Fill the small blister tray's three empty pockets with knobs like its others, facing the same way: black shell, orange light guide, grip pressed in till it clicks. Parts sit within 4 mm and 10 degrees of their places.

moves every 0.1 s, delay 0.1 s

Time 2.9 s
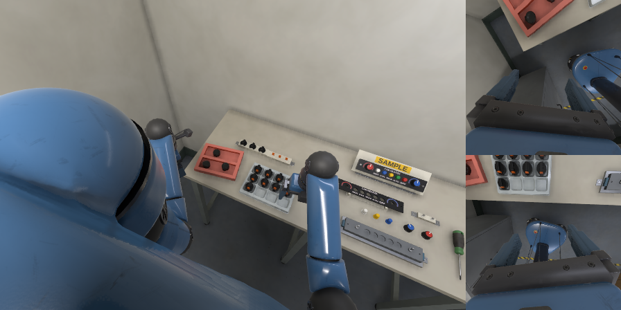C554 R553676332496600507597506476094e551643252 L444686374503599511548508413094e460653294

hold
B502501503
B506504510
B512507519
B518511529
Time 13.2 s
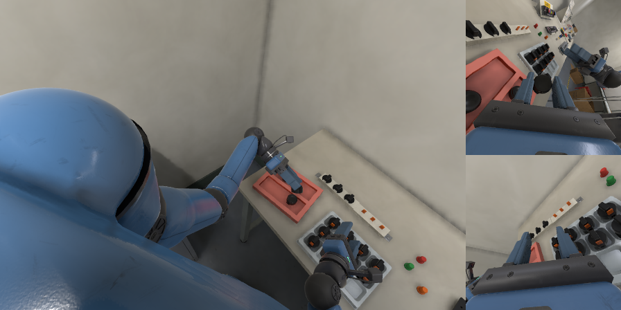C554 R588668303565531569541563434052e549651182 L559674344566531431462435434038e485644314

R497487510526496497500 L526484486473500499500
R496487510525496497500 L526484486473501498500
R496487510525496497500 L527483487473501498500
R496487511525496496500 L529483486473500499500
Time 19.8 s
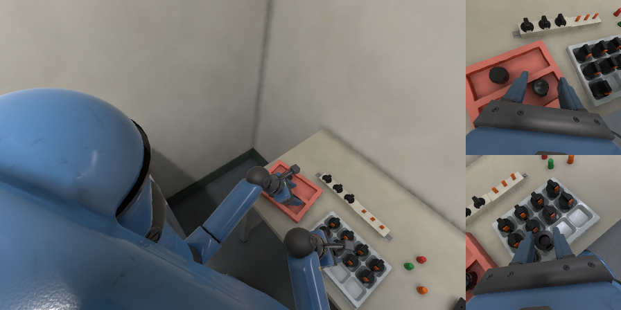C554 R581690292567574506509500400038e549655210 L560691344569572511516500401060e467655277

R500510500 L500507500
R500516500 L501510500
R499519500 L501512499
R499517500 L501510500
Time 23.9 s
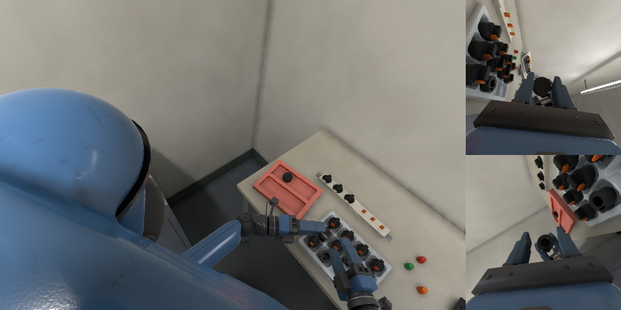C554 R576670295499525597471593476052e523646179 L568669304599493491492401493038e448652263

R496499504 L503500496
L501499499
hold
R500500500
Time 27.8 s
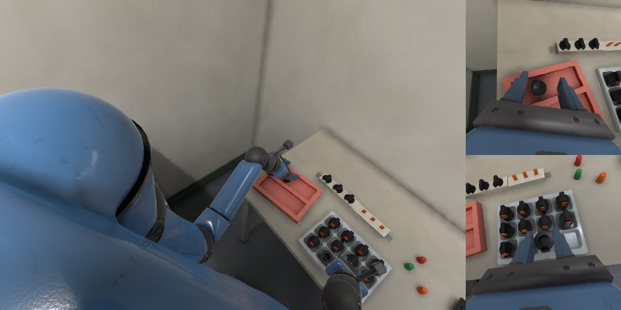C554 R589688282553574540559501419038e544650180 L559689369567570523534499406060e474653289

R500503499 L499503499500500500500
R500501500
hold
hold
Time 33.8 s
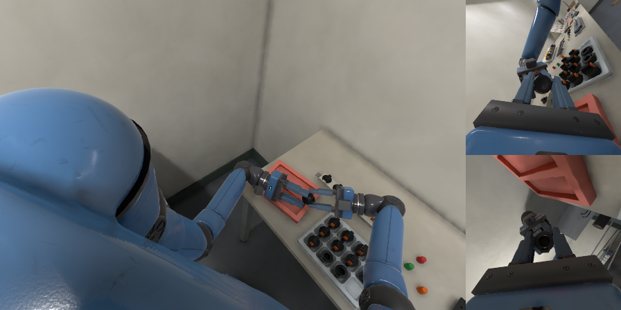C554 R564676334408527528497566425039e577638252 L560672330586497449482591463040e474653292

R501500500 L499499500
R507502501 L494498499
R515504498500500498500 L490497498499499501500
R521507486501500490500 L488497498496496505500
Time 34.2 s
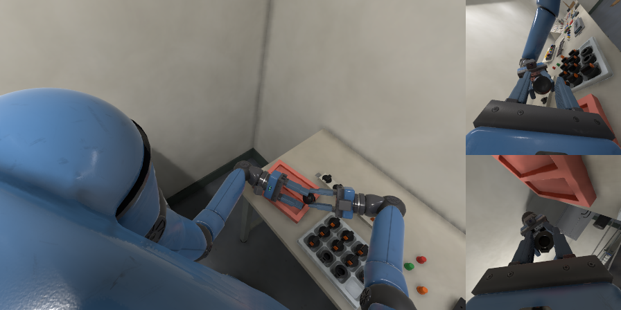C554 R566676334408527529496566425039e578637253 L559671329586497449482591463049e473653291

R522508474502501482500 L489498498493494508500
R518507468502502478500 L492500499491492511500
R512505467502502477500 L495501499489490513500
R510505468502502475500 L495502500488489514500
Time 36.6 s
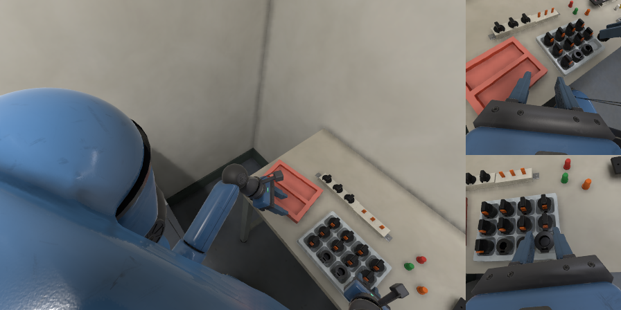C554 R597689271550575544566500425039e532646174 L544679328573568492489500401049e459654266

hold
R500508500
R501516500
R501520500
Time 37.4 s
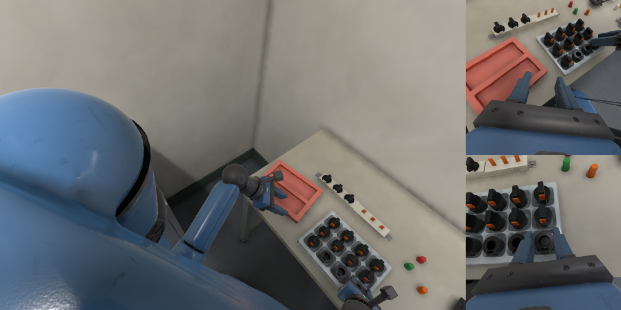C554 R597700271550575543565500424039e532647174 L544679328573568492489500401049e459654267

hold
hold
R500500500
hold
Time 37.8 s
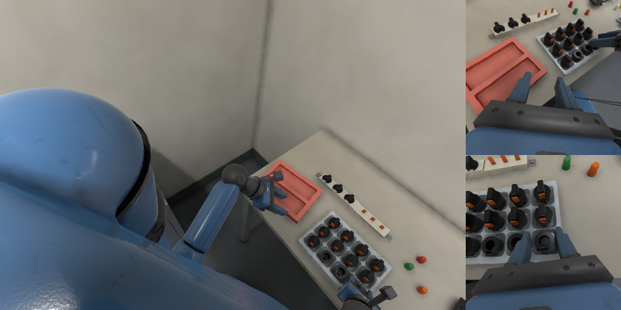C554 R597700271550575543566500425049e532647174 L544679328573568492489500401049e459654267

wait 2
R500493500
R501485501
R504475509
R508471519501501500500
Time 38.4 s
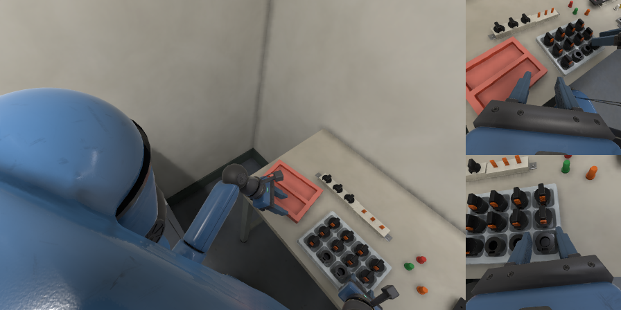C554 R598697271550575543566500425049e532647174 L544679328573568492489500401049e459654267

R515480535501502499500
R521492548500502499485
R524497553500502499500
R524498553501503499500
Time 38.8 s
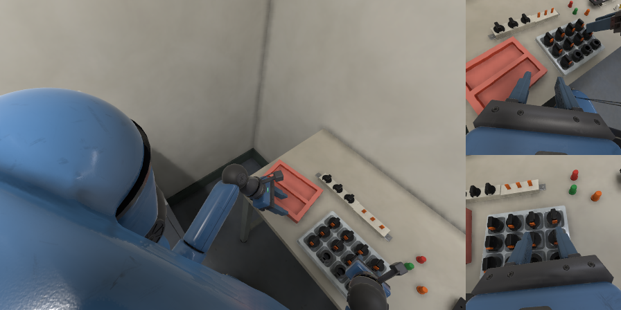C554 R604689285552574543564500423049e540652188 L544679328573568492489500401049e460654267

R523498552501503499500
R522497552501502499500
R522497552501502499500
R522498551501502499500
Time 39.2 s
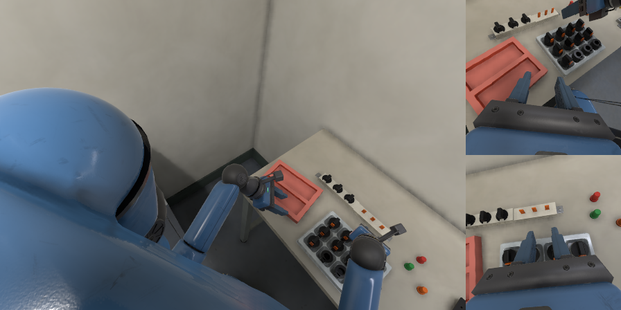C554 R614688309555573541561500421034e551655211 L544679328573568492489500401049e459654266

R521500546
R517503538501501500500
R511509524
R505514512
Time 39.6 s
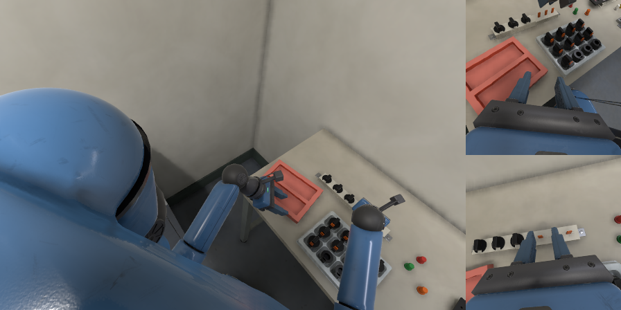C554 R624688329556572541559500419034e559651231 L544679328573568492489500401049e459654266

R501512503
R499507500
hold
R500501500
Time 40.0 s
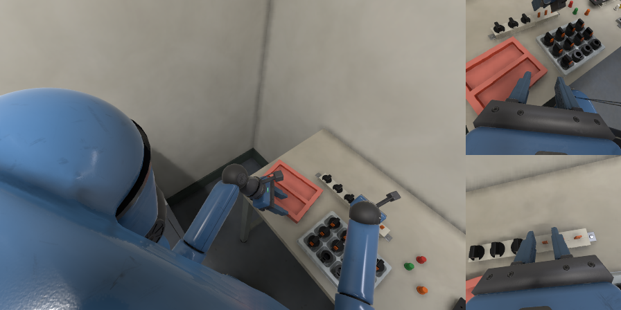C554 R625693332557572541559500419034e560650235 L544679328573568492489500401049e459654267

hold
hold
R500506500500500500487
R499512500
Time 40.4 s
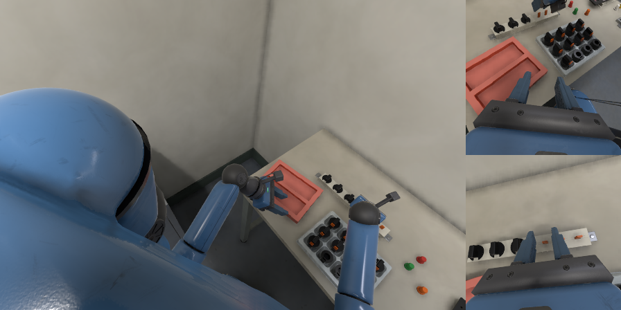C554 R625694332556572541559500419034e560650235 L544679328573568492489500401049e459654266

R499511500
R500507500500500500476
R500504500
hold
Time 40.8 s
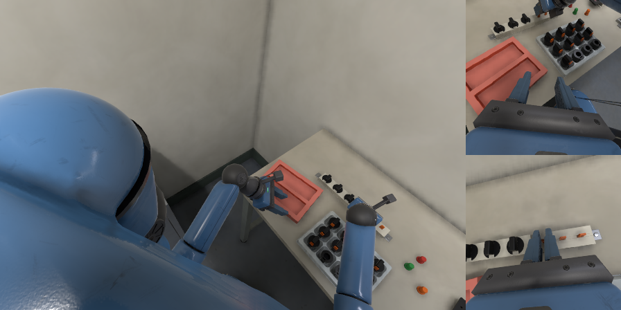C554 R625698332557572541559500419011e561650235 L544679328573568492489500401049e459654267

hold
R500501500500500500497 L500500500
R500496500500500500497
R499488499500500500497
R497476498500500500497
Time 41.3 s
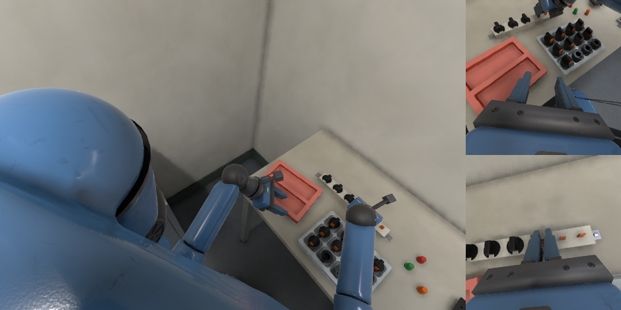C554 R625697332557571541559500419011e560650235 L544679328573568492489500401049e459654266

R493470493500500500497
R479478481500500500497
R464491469500500500497
R458498463500500500497
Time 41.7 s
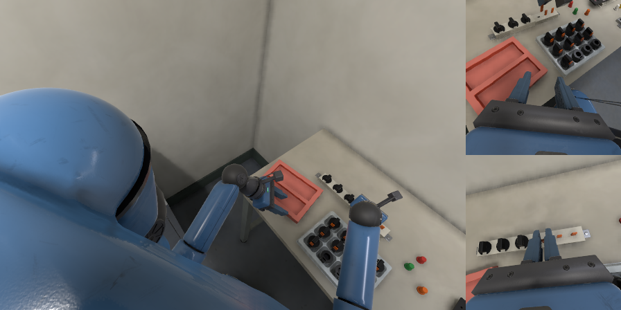C554 R620687328557571541559500419011e558652230 L544679328573568492489500401049e459654266

R457499462500500500497
R457500462500501500497
R457501462500501500497
R458501463500500500497
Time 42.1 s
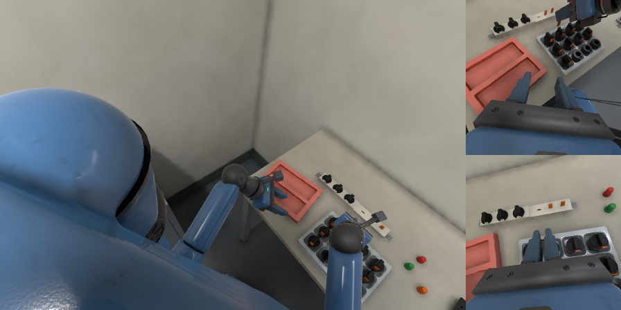C554 R601686312557571541558500419011e550655211 L544679328573568492489500401049e459654267

R459501464499500500497
R462502467499500500497
R468504472500500500497
R479509481500500500497
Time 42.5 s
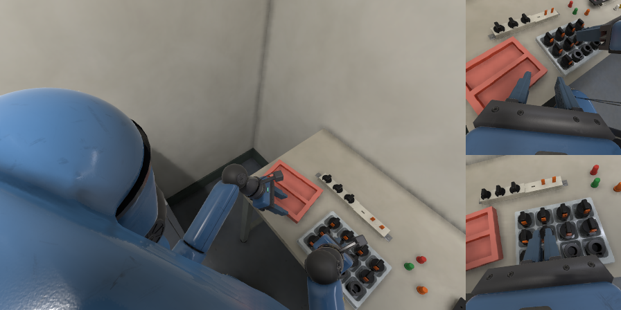C554 R583686297557571541558500419011e549654194 L544679328573568492489500401049e459654267

R489513490
R496512496
R499508499
hold
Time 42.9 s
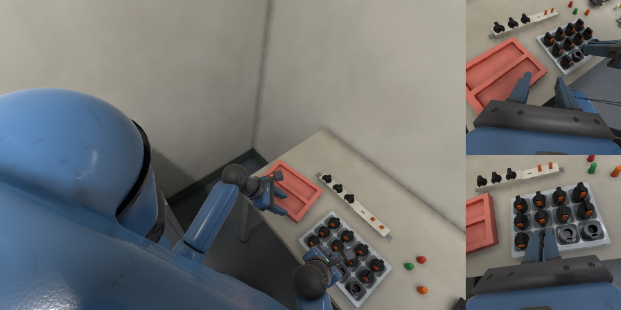C554 R577690291557571541558500419011e551653188 L544679328573568492489500401049e459654267

hold
hold
R500503500
R500507500
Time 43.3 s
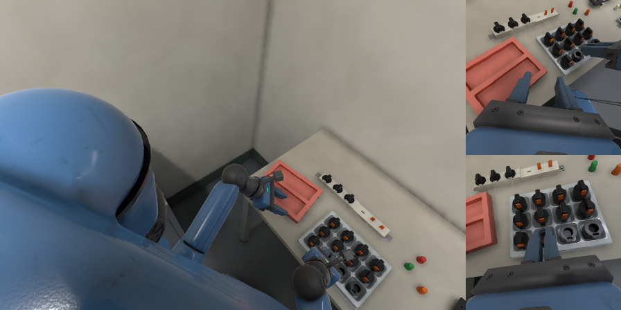C554 R577692291557571541558500419011e551653188 L544679328573568492489500401049e459654267

R500509500
R499510500
R499509500500500501500
R500507500
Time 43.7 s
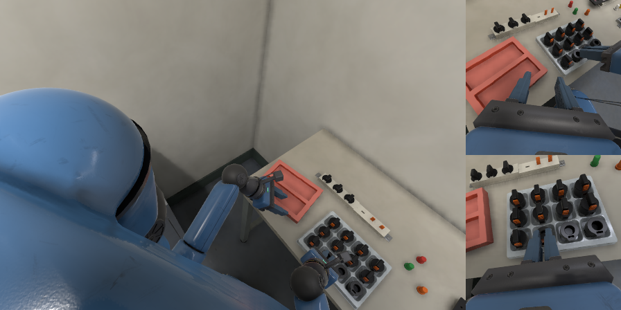C554 R577696291557571541558500419011e551653188 L544679328573568492489500401049e459654266

hold
R500501500
R500501500500500500500
hold
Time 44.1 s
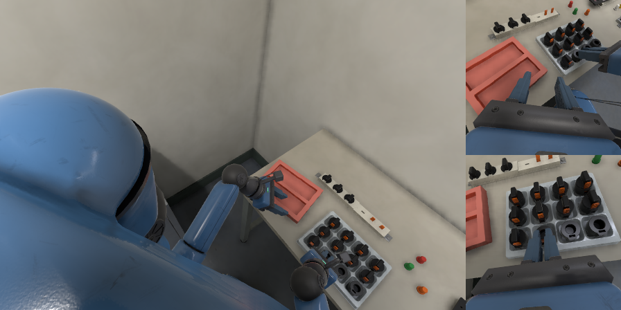C554 R577697291557572541558500419011e551653188 L544679328573568492489500401049e459654267

R500501500500500500511
hold
hold
hold
R500499500
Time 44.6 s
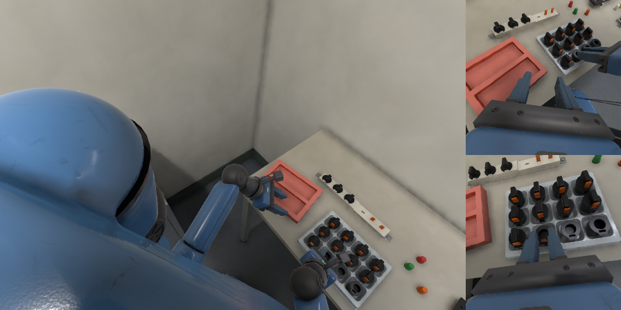C554 R577697291557571541558500419022e551653188 L544679328573568492489500401049e459654266

R500492500
R503485501
R515481509
R529481519500500500511
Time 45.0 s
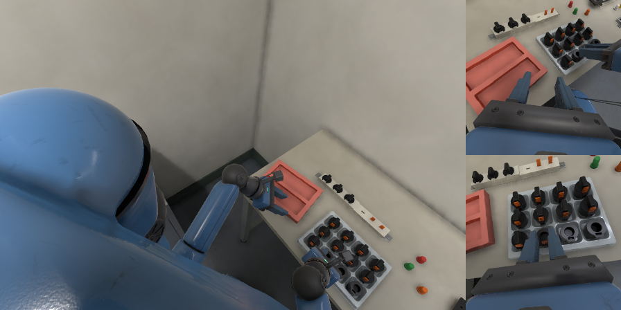C554 R578693292557572541558500419022e551653188 L544679328573568492489500401049e459654267

R541487527
R549494532
R551498533
R551498532500500500500
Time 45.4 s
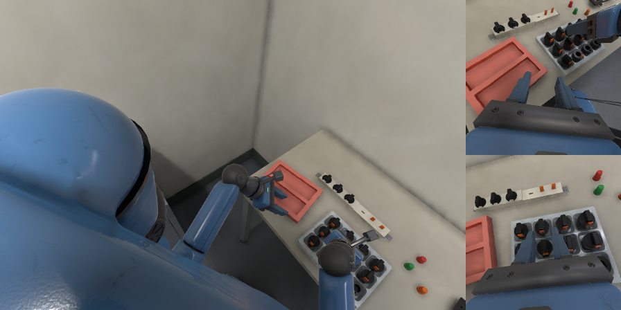C554 R597688304556572541558500419033e548654200 L544679328573568492489500401049e459654266

R551497532
R550498532
R546499530500500500500
R541502526
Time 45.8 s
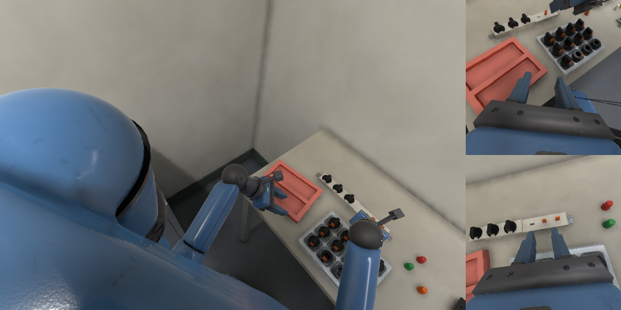C554 R620688318556572541558500419033e554654219 L544679328573568492489500401049e459654266

R527509517
R513515509
R504513503
R501507501
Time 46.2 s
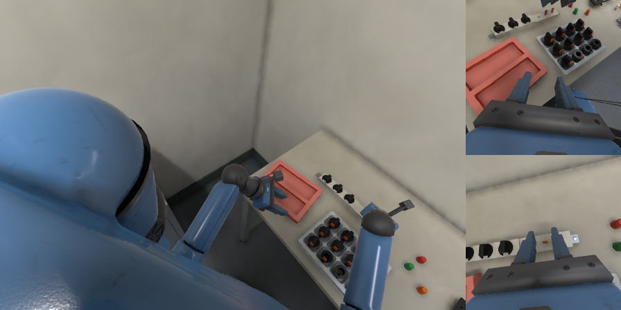C554 R630692324556572541558500419033e560651229 L544679328573568492489500401049e459654266

R500503500
hold
hold
hold
R499506501500500500487
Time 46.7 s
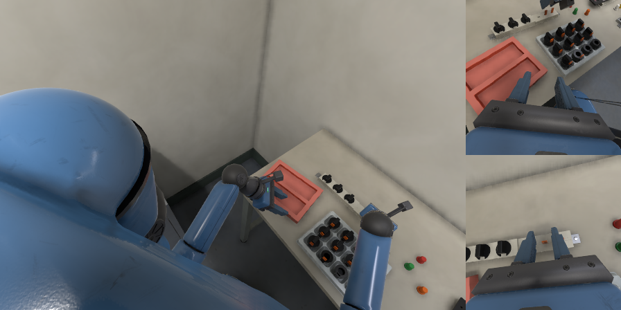C554 R630693324556572541558500419033e560651230 L544679328573568492489500401049e459654266

R499512501
R499511501
R500508500
R500504500500500500481
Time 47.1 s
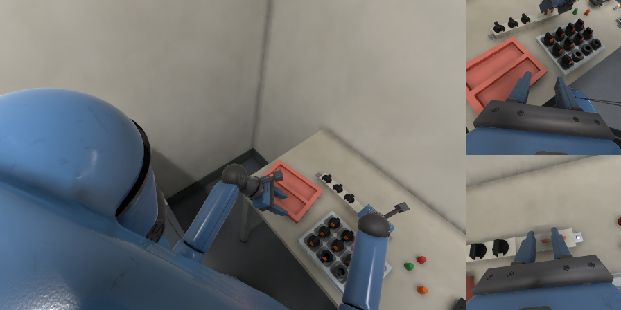C554 R630697325556572541558500419027e560651230 L544679328573568492489500401049e459654266

hold
hold
R500499500
R500493500500500500497
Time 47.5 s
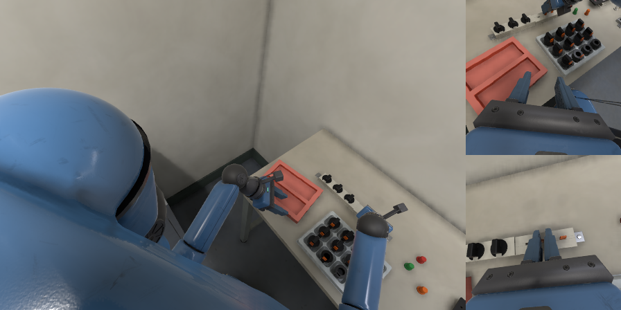C554 R630698325556572541558500419011e561651230 L544679328573568492489500401049e459654266

R500486499500500500497
R497477497500500500497
R493471493500500500497
R480478480500500500497
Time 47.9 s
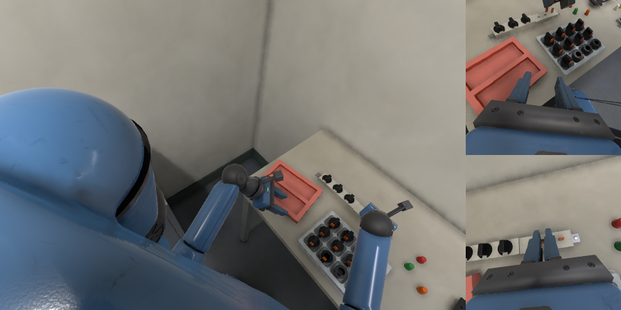C554 R629690324556572541558500419011e560652229 L544679328573568492489500401049e459654266

R467491466500500500497
R460498459500500500497
R460500458500500500497
R460501459499500500497
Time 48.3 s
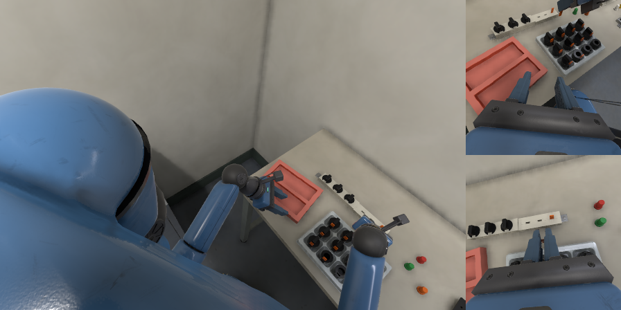C554 R615686310556572541558501419011e552654215 L544679328573568492489500401049e459654266

R460501460500500500497
R460501459500501500497
R461501460500501500497
R465502464500500500497
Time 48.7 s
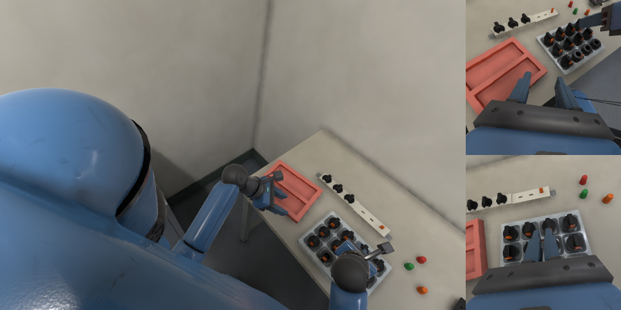C554 R597686292557572540558500418011e545654194 L544679328573568492489500401049e459654266

R470504469500500500497
R480509479500500500497
R490513489499500500497
R496512496499500501497
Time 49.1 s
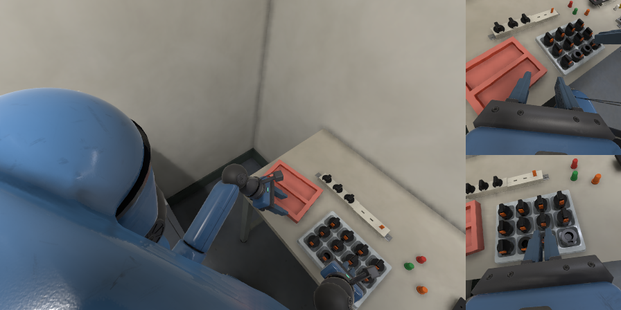C554 R586689281557572540558500418011e546650178 L544679328573568492489500401049e459654267

R499507500500500501497
R500504500500500500497
R500501500500500500497
R500500500500500500497
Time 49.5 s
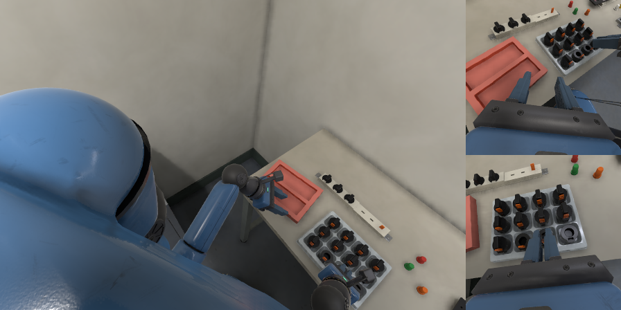C554 R586692280556572540558500418011e547649177 L544679328573568492489500401049e459654266

R500499500500500500497
R500500500500500500497
R499503500500500500497
R499506499500500500497
R500509499500499500497
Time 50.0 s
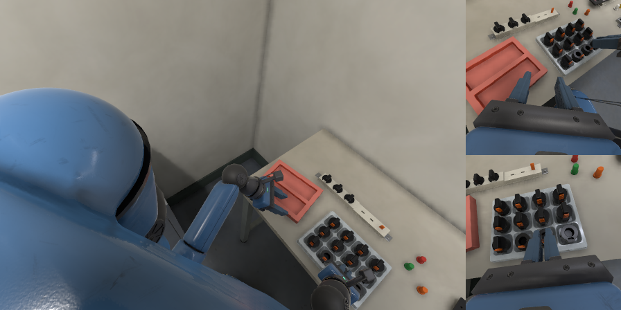C554 R586692280556572540558500418011e547649177 L544679328573568492489500401049e459654266

R500510500500499500497
R500509500500500500497
R500507500500500500497
R500504500500500500497
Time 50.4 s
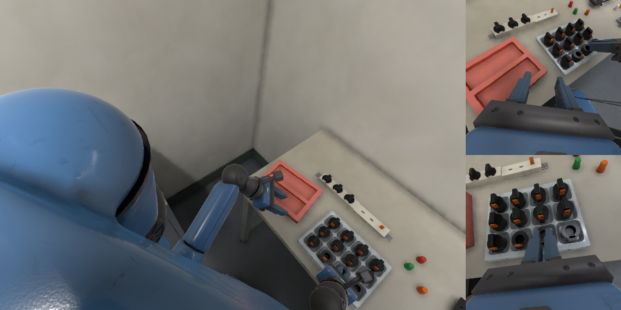C554 R586696280556572540558500419011e547649177 L544679328573568492489500401049e459654267

R500501500500500500497
R499500500500500500497
R499500500500500500497
R500500500500500500511
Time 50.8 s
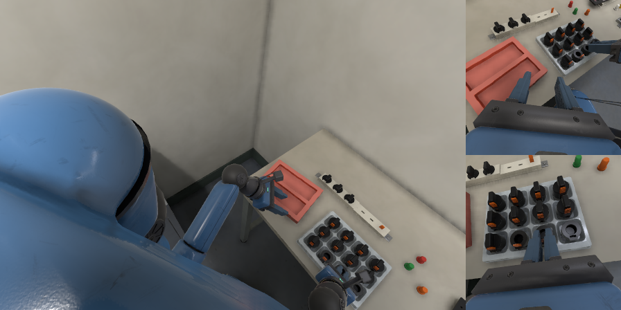C554 R585697280556572540558500419011e547649177 L544679328573568492489500401049e459654266

hold
hold
hold
hold
hold
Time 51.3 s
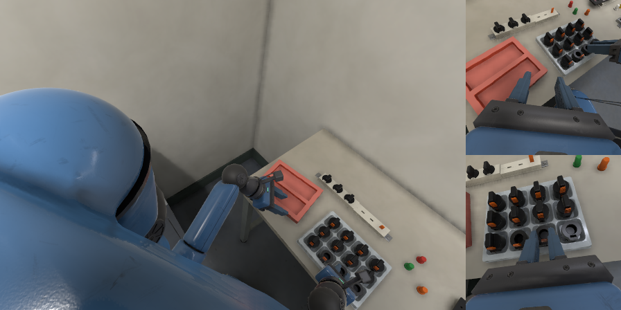C554 R586697280556572540558500419022e547649177 L544679328573568492489500401049e459654266

R500498500
R500492500
R503485502
R514481511
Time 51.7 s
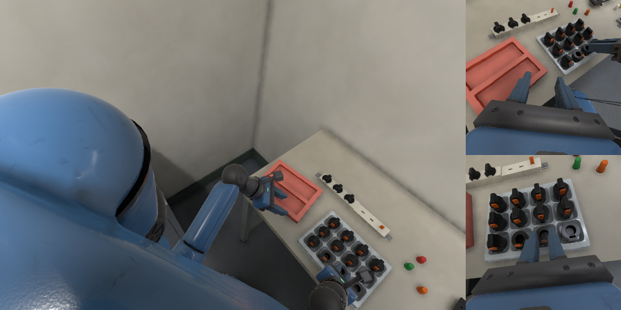C554 R586695280556572540558500419022e547649176 L544679328573568492489500401049e459654266

R527481521500500500511
R538487529
R545495534
R548498536
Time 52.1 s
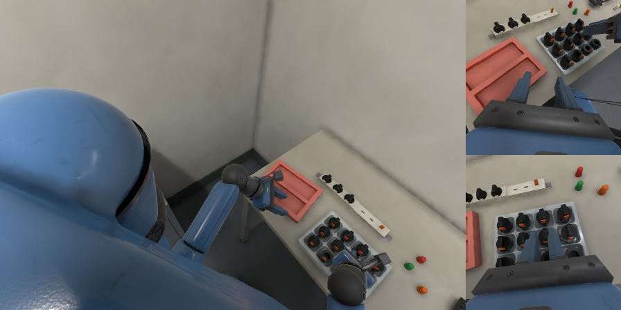C554 R599688290556572540558500419023e544652187 L544679328573568492489500401049e460654267

R548498537
R548497536
R547497535
R544499533
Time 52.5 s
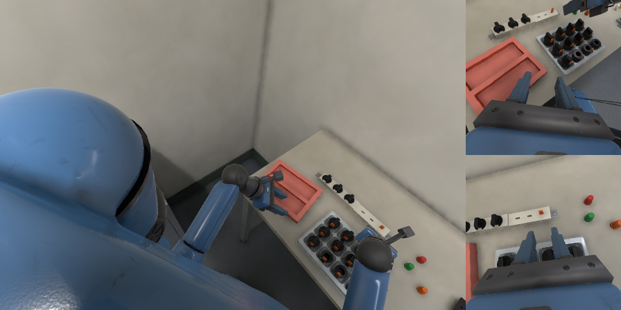C554 R620688306556572540558500419033e550655209 L544679328573568492489500401049e459654266

R537502529
R525509520
R512515510
R503513504
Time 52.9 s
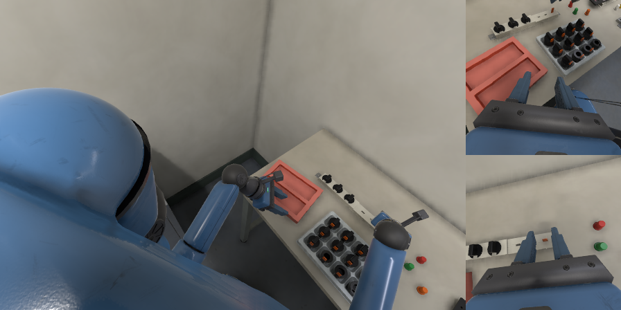C554 R635690316556572540558500419033e559653224 L544679328573568492489500401049e459654266

R500508501
hold
hold
hold
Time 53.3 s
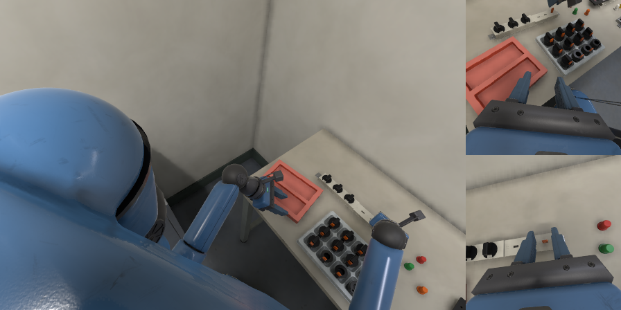C554 R635693317556572540558500419033e560652226 L544679328573568492489500401049e459654267

R500506500500500500487
R500512500
R500512500
R499508501500500500480
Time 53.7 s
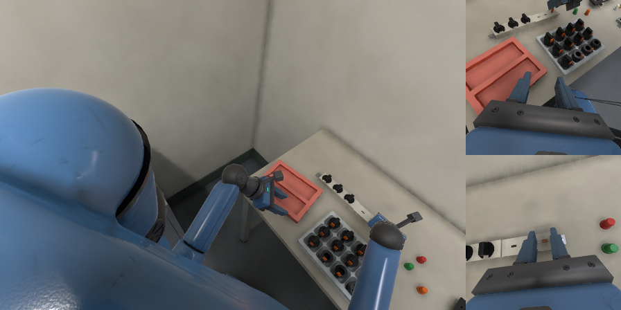C554 R635697317556572540558500419022e560652226 L544679328573568492489500401049e459654266

R499504500
hold
hold
R500501499499500501497
R500495500499500501497
